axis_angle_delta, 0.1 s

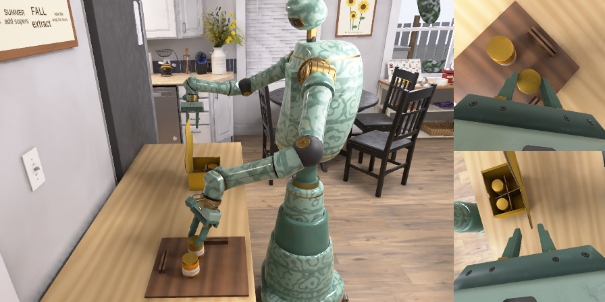R 558 -139 1093, -1 38 -93, 100 5 1, 34. L 431 535 935, 36 26 -90, 59 -81 0, 47. Base. Camera 238 1350 1597, 9 -91 -39, -100 -9 -3

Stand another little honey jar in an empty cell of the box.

right position: 0.0 0.0 0.0
left position: 0.0 0.0 0.5; gripper: 3.4
